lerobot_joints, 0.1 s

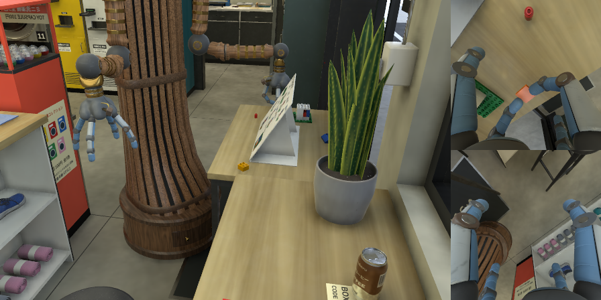R joints 21 -4 16 109 5 -100 99, 444 -501 898, 12 0 -99, -70 -71 -8, 195, tips 0 -110 179, 109 0 179, 0 109 179, -109 0 179. L joints 60 -12 -13 104 -3 -91 -4, 344 493 805, 1 0 -100, -72 -69 -1, 25, tips 0 22 162, 116 0 177, 0 -22 163, -116 0 177. Torso joints 584. Base. Camera 1656 -921 1487, -70 56 -45, 63 78 0
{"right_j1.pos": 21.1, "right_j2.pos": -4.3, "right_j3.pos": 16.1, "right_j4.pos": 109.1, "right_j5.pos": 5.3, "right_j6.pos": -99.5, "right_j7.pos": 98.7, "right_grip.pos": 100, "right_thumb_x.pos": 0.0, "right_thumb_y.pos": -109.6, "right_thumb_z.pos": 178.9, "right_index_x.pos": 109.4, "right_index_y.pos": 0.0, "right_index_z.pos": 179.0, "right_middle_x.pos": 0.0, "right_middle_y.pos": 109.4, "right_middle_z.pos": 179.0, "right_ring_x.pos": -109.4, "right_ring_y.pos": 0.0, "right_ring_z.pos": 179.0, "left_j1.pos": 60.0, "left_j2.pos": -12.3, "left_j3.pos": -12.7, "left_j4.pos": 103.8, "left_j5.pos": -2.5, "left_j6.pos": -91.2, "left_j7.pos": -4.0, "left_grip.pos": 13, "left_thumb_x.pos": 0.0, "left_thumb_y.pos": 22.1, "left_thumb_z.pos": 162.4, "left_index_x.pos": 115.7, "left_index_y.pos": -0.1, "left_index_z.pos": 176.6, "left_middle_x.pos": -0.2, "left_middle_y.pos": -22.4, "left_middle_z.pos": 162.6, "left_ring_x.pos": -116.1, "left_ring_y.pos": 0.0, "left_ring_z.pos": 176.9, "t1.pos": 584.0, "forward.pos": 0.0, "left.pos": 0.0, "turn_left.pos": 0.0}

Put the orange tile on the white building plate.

{"right_j1.pos": 21.1, "right_j2.pos": -4.3, "right_j3.pos": 16.1, "right_j4.pos": 109.1, "right_j5.pos": 5.3, "right_j6.pos": -99.5, "right_j7.pos": 98.7, "right_grip.pos": 100, "right_thumb_x.pos": 0.0, "right_thumb_y.pos": -109.6, "right_thumb_z.pos": 178.9, "right_index_x.pos": 109.4, "right_index_y.pos": 0.0, "right_index_z.pos": 179.0, "right_middle_x.pos": 0.0, "right_middle_y.pos": 109.4, "right_middle_z.pos": 179.0, "right_ring_x.pos": -109.4, "right_ring_y.pos": 0.0, "right_ring_z.pos": 179.0, "left_j1.pos": 59.0, "left_j2.pos": -7.4, "left_j3.pos": -14.1, "left_j4.pos": 103.4, "left_j5.pos": -1.6, "left_j6.pos": -95.8, "left_j7.pos": -1.6, "left_grip.pos": 5, "left_thumb_x.pos": 0.0, "left_thumb_y.pos": 17.3, "left_thumb_z.pos": 159.2, "left_index_x.pos": 115.6, "left_index_y.pos": -0.1, "left_index_z.pos": 176.6, "left_middle_x.pos": -0.1, "left_middle_y.pos": -14.4, "left_middle_z.pos": 157.6, "left_ring_x.pos": -115.9, "left_ring_y.pos": 0.0, "left_ring_z.pos": 177.0, "t1.pos": 584.0, "forward.pos": 0.1, "left.pos": -0.1, "turn_left.pos": 0.0}
